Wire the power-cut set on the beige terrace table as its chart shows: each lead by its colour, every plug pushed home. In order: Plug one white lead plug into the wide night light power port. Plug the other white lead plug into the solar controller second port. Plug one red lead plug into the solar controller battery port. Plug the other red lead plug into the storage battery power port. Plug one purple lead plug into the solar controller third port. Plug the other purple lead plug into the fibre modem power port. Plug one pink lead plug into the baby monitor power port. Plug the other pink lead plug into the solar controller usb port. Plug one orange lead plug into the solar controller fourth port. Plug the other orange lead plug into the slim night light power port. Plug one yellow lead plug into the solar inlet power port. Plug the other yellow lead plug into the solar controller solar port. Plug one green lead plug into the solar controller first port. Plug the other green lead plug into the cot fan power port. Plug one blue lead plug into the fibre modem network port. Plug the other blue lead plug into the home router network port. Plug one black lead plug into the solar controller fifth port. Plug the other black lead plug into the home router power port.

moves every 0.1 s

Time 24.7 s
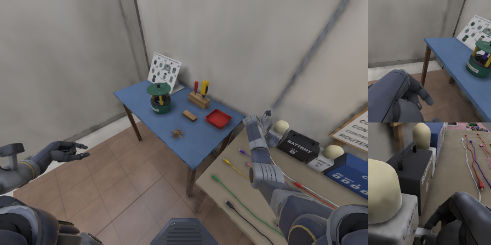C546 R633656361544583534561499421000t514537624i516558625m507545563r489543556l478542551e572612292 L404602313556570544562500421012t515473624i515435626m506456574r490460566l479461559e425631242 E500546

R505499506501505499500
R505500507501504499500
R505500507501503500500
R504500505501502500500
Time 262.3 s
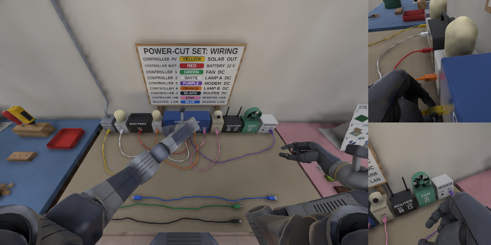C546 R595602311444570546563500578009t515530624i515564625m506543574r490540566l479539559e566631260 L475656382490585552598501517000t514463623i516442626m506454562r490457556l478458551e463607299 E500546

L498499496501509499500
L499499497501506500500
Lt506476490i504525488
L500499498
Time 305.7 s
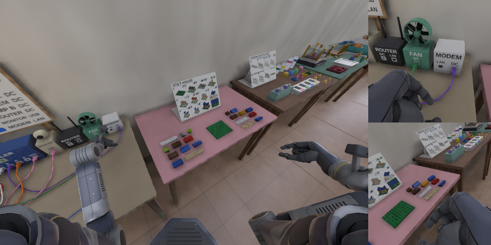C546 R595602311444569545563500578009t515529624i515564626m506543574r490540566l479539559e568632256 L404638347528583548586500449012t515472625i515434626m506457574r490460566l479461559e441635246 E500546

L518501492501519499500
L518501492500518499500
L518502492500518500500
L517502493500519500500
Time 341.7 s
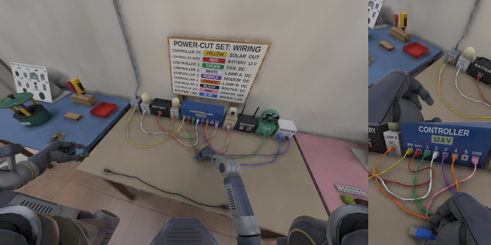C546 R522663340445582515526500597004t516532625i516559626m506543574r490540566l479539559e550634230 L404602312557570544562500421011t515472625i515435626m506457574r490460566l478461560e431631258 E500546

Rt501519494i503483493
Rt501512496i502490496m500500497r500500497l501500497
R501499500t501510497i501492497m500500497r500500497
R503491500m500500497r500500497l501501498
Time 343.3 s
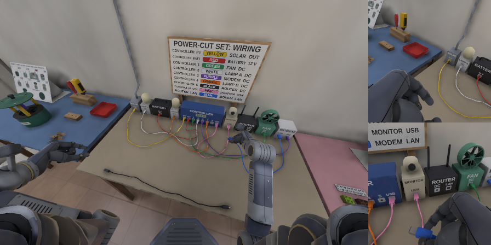C546 R565634349461582543574500568004t516532624i516559625m506545563r490542556l478541552e553635244 L404602312557570544562500421011t515472625i515435626m506457574r490460566l478461560e431631258 E500546

R538496510500519499500
R536499511500519500500t501509497
R534501511500519500500t501508498
R532502511500518499500m500500501
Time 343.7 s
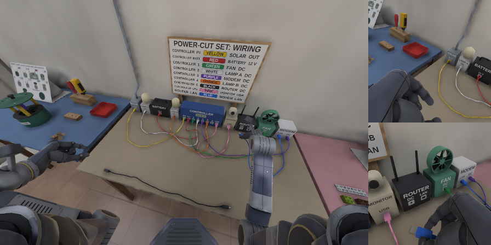C546 R584634355477582553591500541004t516533624i516559625m506545563r490543556l478541552e556634251 L404602312557570544562500421011t515472625i515435626m506457574r490460566l478461560e431631257 E500546

R530504511500518499500
R528506511501519499500e509497516
R527507512501519499500e509496517
R526508512500519499500
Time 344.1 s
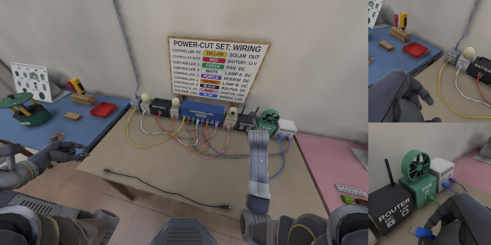C546 R597636361493582557599499514004t516533624i516559625m506545564r490543556l478541552e559633258 L404602312557570544562500421011t515472625i515435626m506457574r490460566l478461560e431631258 E500546

R523510512500519500500t500509497
R520512512500519500500t500508498
R517513513500519499500
R514516514500518499500
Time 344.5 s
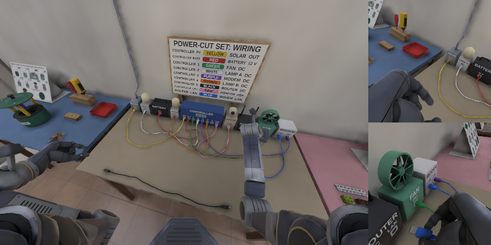C546 R606642367510582557599498485004t516533624i516559625m506545564r490543556l478541552e561630267 L404602312557570544562500421011t515472625i515435626m506457574r490460566l478461560e431631258 E500546

R511518515500517500500
R507519514500515500500t501509497
R503519513500511500500
R500518511t500508498m500500499
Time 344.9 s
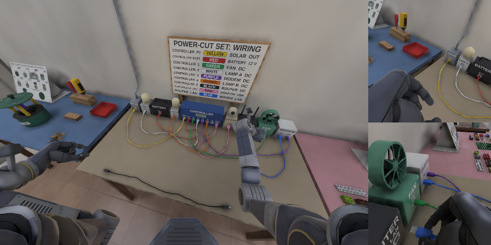C546 R609651373521582553594498466004t516533624i516559625m506545564r490543556l478541552e562625277 L404602312557570544562500421011t515472625i515435626m506457574r490460566l478461560e431631257 E500546

R497516510500501500500
R496512507
R496508505t501508498
R498504503
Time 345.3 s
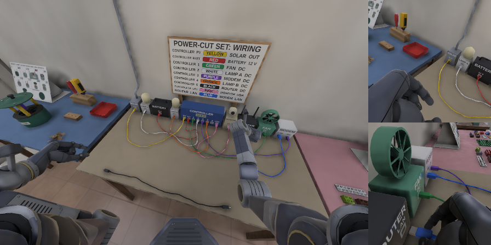C546 R607656376521582553594498466004t515533624i516559625m507545563r490543556l478541552e562623280 L404602312557570544562500421011t515472625i515435626m506457574r490460566l478461560e431631257 E500546

Rm500500501
hold
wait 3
R500499498
hold
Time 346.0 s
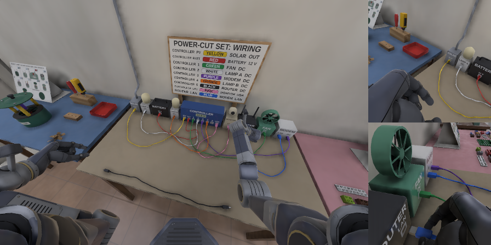C546 R607656376521582553594498466004t516533624i516559625m507545564r490543556l478541552e562623280 L404602312557570544562500421011t515472625i515435626m506457574r490460566l478461560e431631257 E500546

hold
hold
R501499503500499502500
R502499506499498504500
R502499506
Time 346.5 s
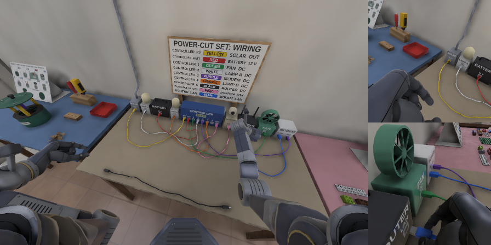C546 R608656378518583553595500468004t516533624i516559625m507545564r490543556l478541552e562622282 L404602312557570544562500421011t515472625i515435626m506457574r490460566l478461560e431631257 E500546

R502499504
R501499503
R501499503
hold
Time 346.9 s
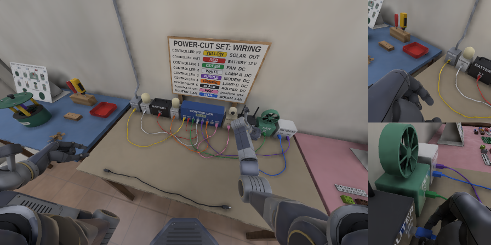C546 R608656379517583553595501468004t515533624i516559625m507545564r490543556l478541552e562621284 L404602312557570544562500421011t515472625i515435626m506457574r490460566l478461560e431631257 E500546

hold
hold
hold
R501500502500501500500t502512496i502489496
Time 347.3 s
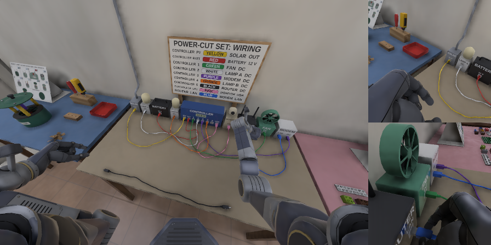C546 R608656380517583553595501468004t515533624i516559625m507545564r490543556l478541552e562621284 L404602312557570544562500421011t515472625i515435626m506457574r490460566l478461560e431631257 E500546

R501500504500503500500i502488496m500500499
R501500505500505500500t502514496i502487496
R501500506501506500500t504516495i503484495
R501500506501505500500t504519494i503481493
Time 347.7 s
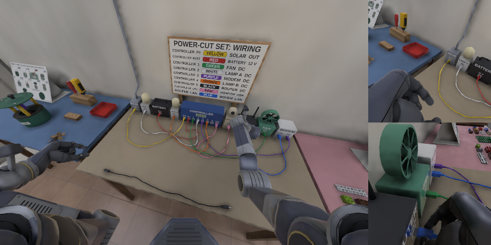C546 R609656381521583552592501462003t514534624i516560626m507545563r490543556l478541552e562618288 L404602312557570544562500421011t515472625i515435626m506457574r490460566l478461560e431631258 E500546

R501499507500505500500t505520493i504478491l500501499
R501500508500504500500t506522491i504475489
R501500508501503500500t508525490i505473488
R501500506501502500500t509524490i504473487
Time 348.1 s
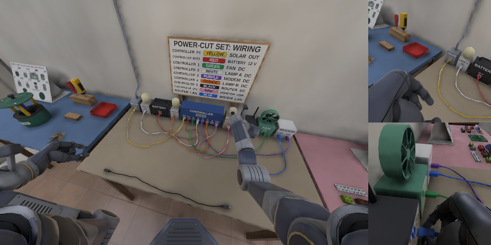C545 R609656383524583550590501456001t512536623i518560626m507545563r490543556l478542551e562615292 L404602312557570544562500421011t515472625i515435626m506457574r490460566l478461560e431632258 E500546

Rt509522491i502472487
Rt510523491i504473488
hold
hold
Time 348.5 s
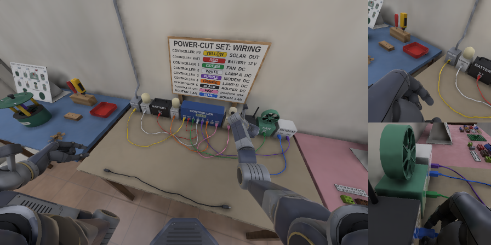C546 R609656384524583550589501455001t512536623i516560626m507545563r490543556l478542551e562614293 L404602312557570544562500421011t515472625i515435626m506457574r490460566l478461560e431631258 E500546

R501501500500496500500
R502501497500492500500t511524490i505474488
R502501495500491500500
R502501494500491500500
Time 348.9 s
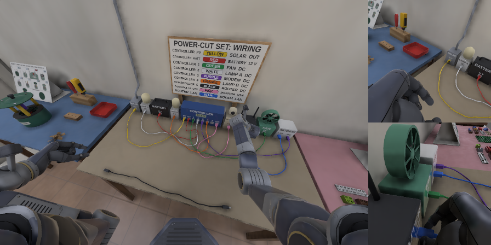C546 R609656382520583552593501464002t515535624i516559626m507545563r490543556l478542551e563618288 L404602312557570544562500421011t515472625i515435626m506457574r490460566l478461560e431631257 E500546

R502500495
hold
hold
R500499499500500500500
hold
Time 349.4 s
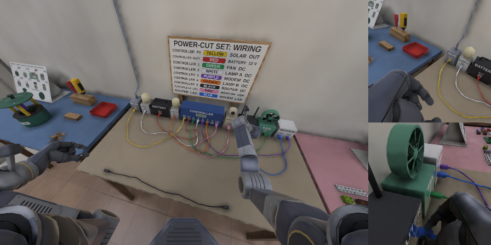C546 R609656382517583553595501469002t516534624i516559625m507545563r490543556l478542551e563619286 L404602312557570544562500421011t515472625i515435626m506457574r490460566l478461560e431631257 E500546

hold
hold
R500499499500500500500
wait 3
Rt506524490i505476489
Rt503512496i502488496
Rt500499500i500501500
Rt500498500i500502500
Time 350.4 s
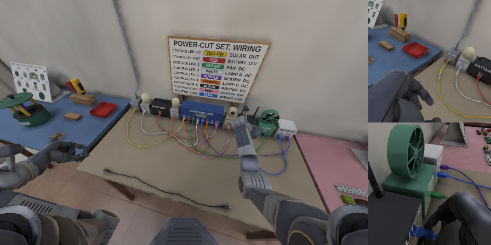C546 R609656382517583553595501469005t516533624i516560626m507545563r490543556l478542551e563619286 L404602312557570544562500421011t515472625i515435626m506457574r490460566l478461560e431631257 E500546

Rt500498500i499503500
R500500499t500497500i499503500
Rt500496500i499504500m500499503r500499502l500499502
Rt500497500i500503500m500500504r500497504l500499503
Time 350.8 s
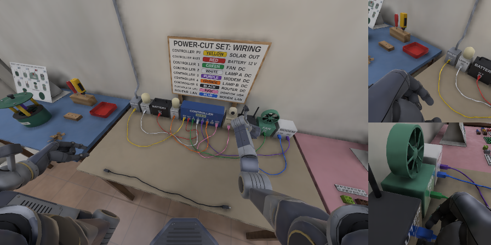C546 R609656382517583553595501469010t516529624i515564626m507544564r490542557l478542552e563619286 L404602312557570544562500421011t515472625i515435626m506457574r490460566l478461560e431631257 E500546

Rm500497506r500498506l500498503
Rm500499506r500499504l501498505
Rm500500504l501499503
R497493495m500501504r500500502l500500503
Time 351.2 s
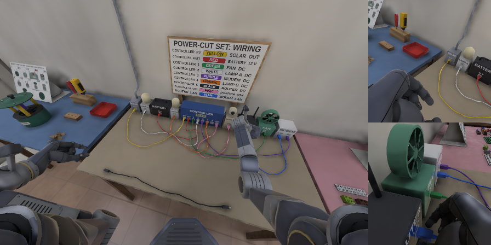C546 R609655382517583553595501469011t515528624i515565626m507543570r490540562l479540556e563619286 L404602312557570544562500421011t515472625i515435626m506457574r490460566l478461560e431631257 E500546

R493484487500501500500m499501503r500500502l500500502
R483478480500500501500r500500502
R471477477m500500502r500500502
R462480476500496500500r500500502l501500501
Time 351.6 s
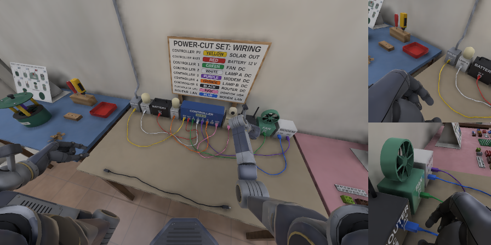C546 R599646374516583554595502470011t515528624i515566626m506543573r490540565l478540558e560624280 L404602312557570544562500421011t515472625i515435626m506457574r490460566l478461560e431631257 E500546

R458484476500492499500m500500501
R456487476500489500500
R455490476500488500500l500500501
R454492476500487500500
